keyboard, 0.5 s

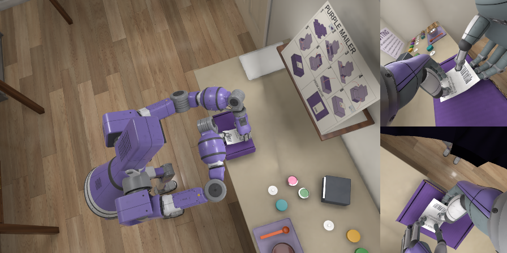R -46 1492 482, 74 64 20, -62 77 -17, 20, tips 15 29 124, 21 64 125, 4 65 126, -13 65 122. L 22 1510 502, -6 100 -3, -34 1 94, 28, tips 15 -26 124, 21 -70 125, 4 -69 124, -13 -73 121. Base. Camera 1599, -15 93 34, 99 15 0

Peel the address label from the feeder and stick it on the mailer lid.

R> a16 r2 s5 z24 thumb 0 -14 0 index -1 15 0 middle 0 13 1 ring 1 11 0 L> z6
